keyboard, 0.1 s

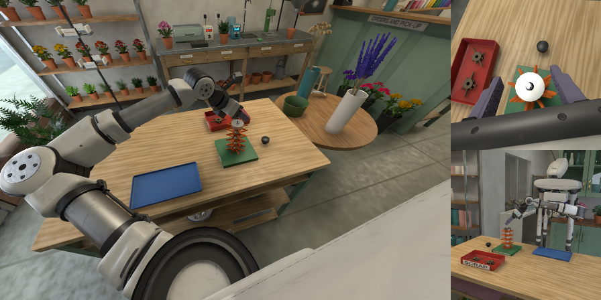R 50 340 489, 53 72 45, 65 0 -76, 70. Base. Camera 561, 0 75 66, 100 0 0

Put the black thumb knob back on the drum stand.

> d7 f1 w3 k2 q3 j1 x12
